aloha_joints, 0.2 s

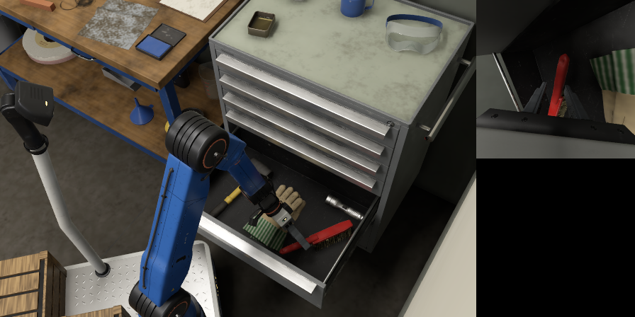R joints -40 25 139 -77 43 89, 754 95 438, 47 -47 -75, -21 76 -61, 46. Camera 548 -637 2080, 2 57 -82, 98 -17 -9
[-0.691, 0.434, 2.425, -1.347, 0.746, 1.545, 0.36]

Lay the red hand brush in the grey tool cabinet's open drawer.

[-0.724, 0.363, 2.397, -1.196, 0.785, 1.406, 0.67]
